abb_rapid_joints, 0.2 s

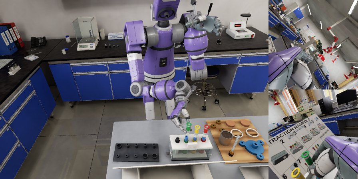R joints 41 6 -43 97 -33 -89 130, 575 -68 1029, 79 22 -57, 26 -97 0, 4, tips 15 32 124, 16 58 125, 6 45 62, -10 43 55. L joints 68 -11 -21 133 -11 -97 100, 456 4 1468, 68 -73 7, -73 -68 -4, 96, tips 15 12 123, 21 -106 124, 4 -106 125, -13 -107 122. Torso joints 523. Base. Camera 1079 -380 1670, -81 13 -58, 20 98 -7
T_ROB_R: MoveAbsJ [41.4,6.3,-42.8,97.0,-32.8,-89.3,129.9], vmax, fine, tool0;
T_ROB_R: g_MoveTo 4.0;
T_ROB_R: Set_thumb [15.2,32.3,124.0];
T_ROB_R: Set_index [15.8,57.7,125.3];
T_ROB_R: Set_middle [6.4,44.9,62.5];
T_ROB_R: Set_ring [-9.9,42.9,55.4];
T_ROB_L: MoveAbsJ [68.0,-11.0,-21.1,133.2,-11.3,-97.0,100.4], vmax, fine, tool0;
T_ROB_L: g_MoveTo 96.0;
T_ROB_L: Set_thumb [15.1,12.0,123.1];
T_ROB_L: Set_index [21.1,-105.7,124.2];
T_ROB_L: Set_middle [4.0,-106.2,125.3];
T_ROB_L: Set_ring [-12.5,-106.9,121.5];
Set_torso [522.8];
Set_base [0.0,0.0,0.0];

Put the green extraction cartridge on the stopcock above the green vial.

T_ROB_R: MoveAbsJ [41.1,6.4,-42.9,96.6,-33.0,-88.8,130.3], vmax, fine, tool0;
T_ROB_R: g_MoveTo 0.0;
T_ROB_R: Set_thumb [17.0,47.1,119.6];
T_ROB_R: Set_index [18.7,43.2,119.5];
T_ROB_R: Set_middle [6.4,44.8,62.3];
T_ROB_R: Set_ring [-9.9,42.5,55.6];
Set_base [-0.2,-0.2,0.0];
